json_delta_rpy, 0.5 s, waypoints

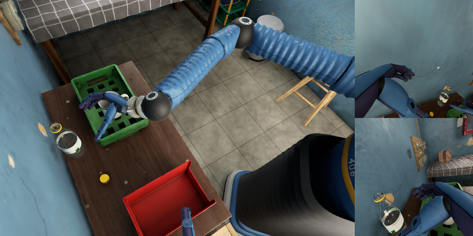R 952 73 962, 62 58 -53, 69 -73 0, 116, tips 15 -24 140, 23 107 143, 6 107 142, -11 108 137. L 665 337 1216, 58 -57 -58, -72 -70 -3, 116, tips 15 27 139, 23 -111 142, 6 -111 142, -11 -111 137. Camera 651 333 1595, 5 -49 -87, -97 -24 8

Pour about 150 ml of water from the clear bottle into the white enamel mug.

{"right": {"position": {"x": 12.6, "y": 13.5, "z": -14.9}, "grip": 0.93, "thumb": {"thumb_x": 0.0, "thumb_y": 4.0, "thumb_z": 1.0}, "index": {"index_x": 0.0, "index_y": -4.0, "index_z": 0.0}, "middle": {"middle_x": 0.0, "middle_y": -4.0, "middle_z": 0.0}, "ring": {"ring_x": 0.0, "ring_y": -5.0, "ring_z": 0.0}}, "left": {"position": {"x": -0.3, "y": -0.2, "z": 0.3}, "rotation": {"roll": 0.1, "pitch": -0.1, "yaw": 0.0}}}
